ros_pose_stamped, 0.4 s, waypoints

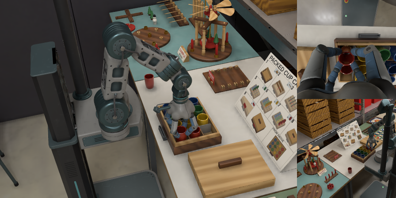R 308 -154 94, -1 0 -100, 69 72 -1, 42, tips 0 -31 156, 30 0 157, 0 29 157, -29 0 157. Base. Camera -5 -1197 1142, 14 77 -63, 97 -24 -7
pose: {position: {x: 0.3081, y: -0.1542, z: 0.0944}, orientation: {x: -0.372, y: -0.928, z: 0.002, w: 0.004}}
gripper: {position: 0.0418}
thumb: {thumb_x: 0.0000, thumb_y: -0.0313, thumb_z: 0.1565}
index: {index_x: 0.0304, index_y: 0.0000, index_z: 0.1568}
middle: {middle_x: 0.0000, middle_y: 0.0294, middle_z: 0.1570}
ring: {ring_x: -0.0290, ring_y: 0.0000, ring_z: 0.1570}
base: {forward: 0.0000, left: 0.0000, turn_left: 0.000}

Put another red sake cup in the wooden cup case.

pose: {position: {x: 0.3079, y: -0.1538, z: 0.0765}, orientation: {x: -0.372, y: -0.928, z: 0.000, w: 0.001}}
gripper: {position: 0.0270}
thumb: {thumb_x: 0.0000, thumb_y: -0.0237, thumb_z: 0.1534}
index: {index_x: 0.0177, index_y: 0.0000, index_z: 0.1517}
middle: {middle_x: 0.0000, middle_y: 0.0165, middle_z: 0.1517}
ring: {ring_x: -0.0160, ring_y: 0.0000, ring_z: 0.1517}
base: {forward: 0.0001, left: 0.0000, turn_left: 0.000}
